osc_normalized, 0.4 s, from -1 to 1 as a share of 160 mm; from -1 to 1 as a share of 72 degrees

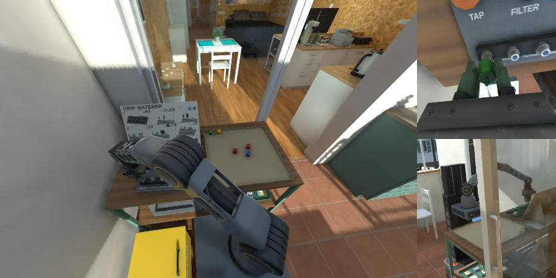R 388 444 81, 1 1 -100, -6 -100 -1, 27. Base. Head -7 47. Camera 19 157 693, 68 -8 -73, -12 -99 0

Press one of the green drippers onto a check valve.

[-0.028, 0.001, -0.110, -0.012, -0.097, -0.001, 1.00, 0.000, 0.000, 0.000, 0.000, 0.000]
